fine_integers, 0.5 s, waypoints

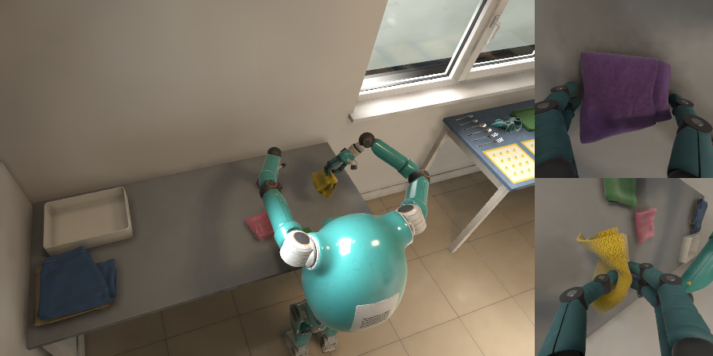R 457 -117 231, -1 66 -75, -1 75 66, 7, tips 0 -15 144, 12 11 147, -12 9 147. L 621 112 20, 0 2 -100, -98 -20 -1, 126, tips 0 72 145, 12 -71 146, -12 -70 146. Base. Camera -551 632 1567, 60 -26 -76, -32 -95 7
45667,-11692,23146,172,-29392,-11053,732,0,-1457,14443,1152,1067,14690,-1151,904,14656,62097,11153,1996,-24249,19706,126,12555,0,7217,14538,1152,-7064,14620,-1151,-7033,14635,0,0,0

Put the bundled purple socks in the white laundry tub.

45641,-11668,23117,206,-29385,-11062,36,0,-159,13880,1152,-192,14143,-1152,-255,14144,62088,11122,2000,-24250,19715,134,9346,0,5701,14569,1152,-5137,14649,-1151,-5146,14664,-4,-6,0
